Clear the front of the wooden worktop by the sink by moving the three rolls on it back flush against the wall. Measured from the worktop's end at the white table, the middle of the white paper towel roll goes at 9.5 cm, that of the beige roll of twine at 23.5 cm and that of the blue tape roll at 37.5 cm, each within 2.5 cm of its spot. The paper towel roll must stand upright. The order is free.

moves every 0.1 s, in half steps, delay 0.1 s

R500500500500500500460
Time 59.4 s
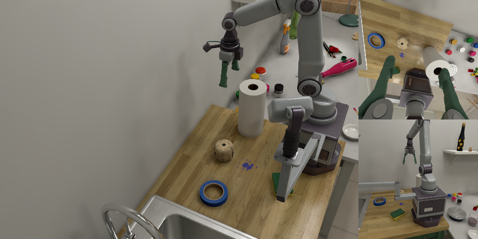C542 R528696519499600501549500587100

R509504507500502500500
R523510517500504500500
R544516531500510500500
R565524546500514500500
R578532555500516500500
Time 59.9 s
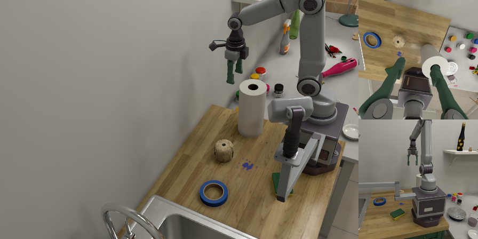C542 R537700526499600500554500584060

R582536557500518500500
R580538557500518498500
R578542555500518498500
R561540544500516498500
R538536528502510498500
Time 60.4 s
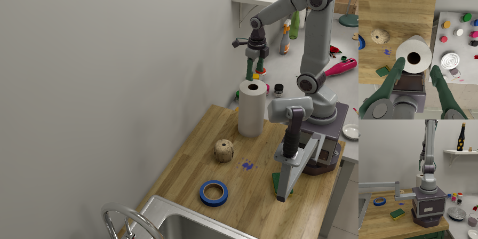C542 R558711541499600499568501574060

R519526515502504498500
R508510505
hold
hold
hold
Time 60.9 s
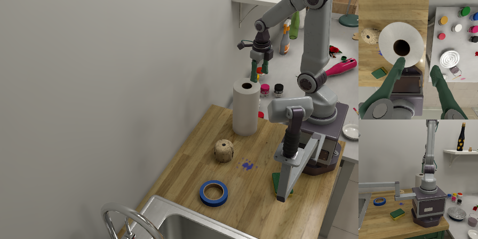C542 R560714542500600500569500572060

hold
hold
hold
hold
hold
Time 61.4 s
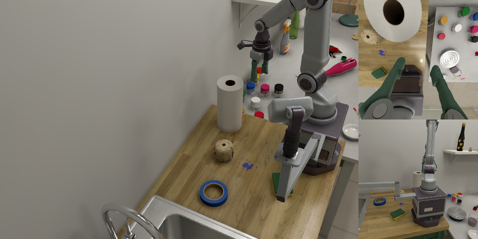C542 R560714542500600500569500573060

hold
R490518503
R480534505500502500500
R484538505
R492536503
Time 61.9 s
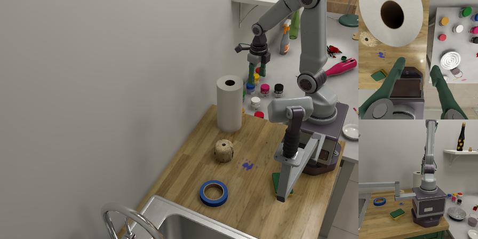C542 R558720543500600500569500572060

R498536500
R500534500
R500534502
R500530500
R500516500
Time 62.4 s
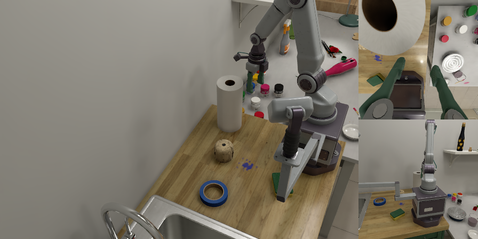C542 R557729543500600500569500572060

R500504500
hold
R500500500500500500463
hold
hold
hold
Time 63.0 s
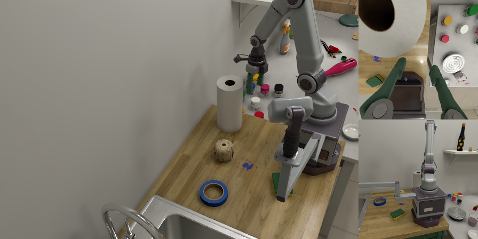C542 R557730543500600500569500572039

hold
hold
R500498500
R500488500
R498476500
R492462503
